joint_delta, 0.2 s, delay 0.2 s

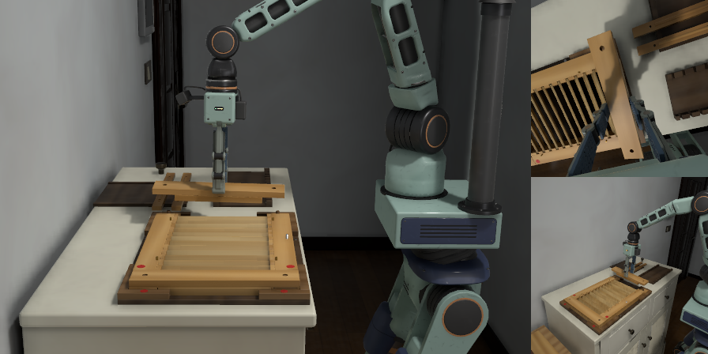R joints -38 16 -27 106 13 58 8, 461 134 87, 2 7 -100, -4 -100 -7, 45. Torso joints 409. Base. Camera 389 1626 480, -1 -97 -25, -100 1 1

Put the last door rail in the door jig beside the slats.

R502511513529510462476487 B500500500
